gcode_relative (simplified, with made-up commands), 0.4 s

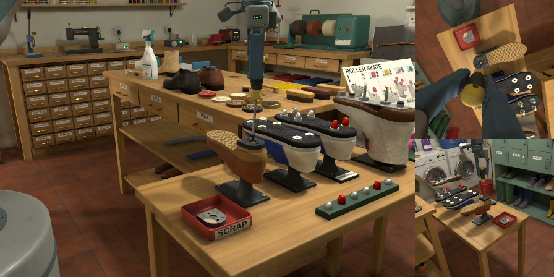R 648 -185 320, 1 1 -100, 87 49 1, 31. Camera -144 -575 447, 79 53 -31, 55 -84 -3

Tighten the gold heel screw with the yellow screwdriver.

G91 G1 X-1.3 Y-3.1 Z-12.0 A0.1 B-0.2 C-8.9 S22.2
